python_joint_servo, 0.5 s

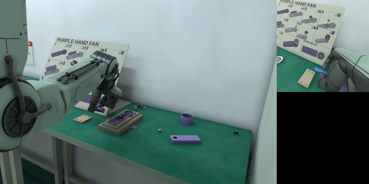R joints -16 -11 110 16 -58 13, 475 208 48, -5 40 -91, 99 13 0, 4, tips 23 38 129, 24 69 131, 8 54 76, -14 51 67. Torso joints 751. Camera -90 -336 368, 80 51 -30, 55 -83 5
arm.servo_j([-0.278, -0.200, 1.914, 0.276, -1.010, 0.229])
arm.gripper.move(0.004)
arm.move_thumb(0.023, 0.038, 0.129)
arm.move_index(0.024, 0.069, 0.131)
arm.move_middle(0.008, 0.054, 0.076)
arm.move_ring(-0.014, 0.051, 0.067)
torso.move(0.751)

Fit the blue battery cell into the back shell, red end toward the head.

arm.servo_j([-0.108, -0.087, 1.819, 0.594, -1.256, -0.303])
arm.gripper.move(0.000)
arm.move_thumb(0.023, 0.045, 0.126)
arm.move_index(0.025, 0.062, 0.127)
arm.move_middle(0.008, 0.054, 0.077)
arm.move_ring(-0.013, 0.051, 0.067)
